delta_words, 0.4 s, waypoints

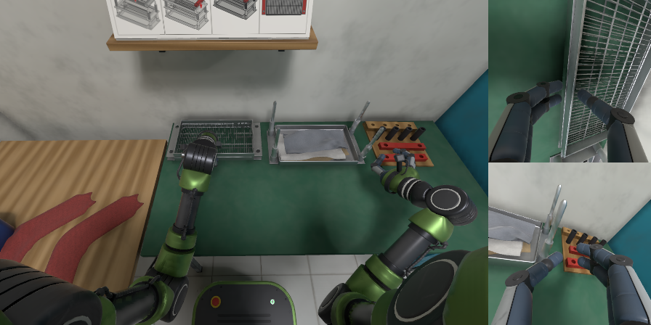R 461 552 410, 28 30 91, 86 -50 -10, 21, tips 0 -19 145, 12 19 146, -12 19 146. L -115 637 482, 0 92 38, -1 -38 92, 22, tips 0 20 145, 12 -19 146, -12 -19 146. Base. Head 0 55. Camera 1474, 0 82 57, 100 0 0

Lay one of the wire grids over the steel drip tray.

R left 70 up 10 away 10 tipnear 2 ccw 13 tipright 26 open 3t500498501i500501500m500501500 L left 10 tipaway 0 open 1t500500500i500500500m500500500 B500500500
